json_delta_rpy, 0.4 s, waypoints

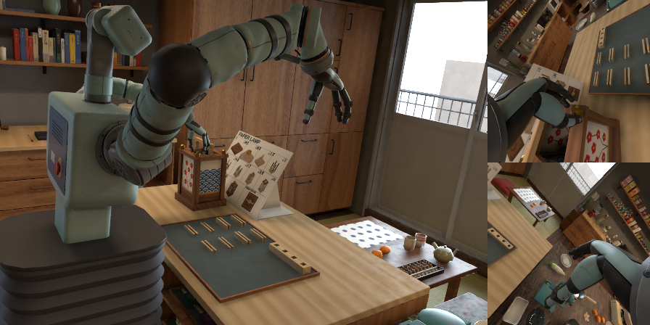R 380 -407 526, 0 0 -100, 100 0 0, 81, tips 13 -10 103, 18 89 104, 3 89 105. L 492 389 248, 0 1 -100, -74 67 1, 26, tips 12 -21 105, 19 -60 105, 3 -59 105. Base. Camera -251 -1069 664, 53 80 -27, 84 -53 8

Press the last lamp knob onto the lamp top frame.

{"right": {"position": {"x": -0.2, "y": -0.1, "z": 0.0}, "rotation": {"roll": 0.1, "pitch": 0.1, "yaw": 0.0}}, "left": {"position": {"x": -26.9, "y": -41.2, "z": 34.5}, "rotation": {"roll": -0.6, "pitch": 1.0, "yaw": 0.0}, "grip": 0.50, "thumb": {"thumb_x": 0.7, "thumb_y": 8.3, "thumb_z": -0.4}, "index": {"index_x": -1.1, "index_y": -4.9, "index_z": 0.0}, "middle": {"middle_x": 1.0, "middle_y": -7.0, "middle_z": 0.0}}, "base": {"forward": -0.2, "left": 0.0, "turn_left": 0.0}}
